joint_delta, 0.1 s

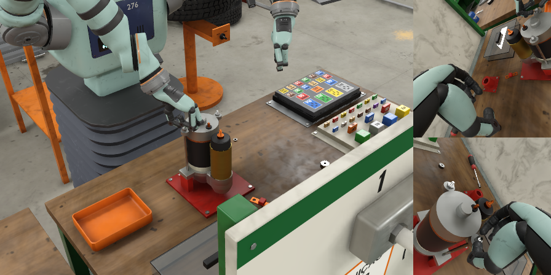R joints 145 37 -140 127 48 -28 133, 421 -50 181, 0 1 -100, 90 43 0, 6, tips 14 26 91, 15 53 92, 5 37 62. L joints 118 89 -107 124 111 -47 29, 443 213 252, 0 0 -100, -77 64 0, 15, tips 14 -20 91, 14 -59 92, 6 -37 62. Torso joints 277. Base. Camera 1133 -520 795, -64 48 -60, 62 79 -3

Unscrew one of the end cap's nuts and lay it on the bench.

R497446565484801309607500t500500500i500500500m500500499 L498498499499497502500501t500500500i500500500m500500499 T501 B500500500
